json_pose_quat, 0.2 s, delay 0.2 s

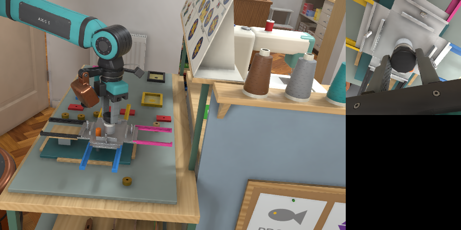R 687 -413 127, 0 0 -100, 49 -87 -1, 39. Camera 641 -1324 620, 22 86 -46, 97 -19 11
{"arm": {"position": [0.687, -0.413, 0.127], "rotation": [0.002, -0.967, -0.254, 0.001], "gripper": 0.039}}

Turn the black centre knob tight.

{"arm": {"rotation": [0.001, -0.946, -0.323, 0.001], "gripper": 0.054}}
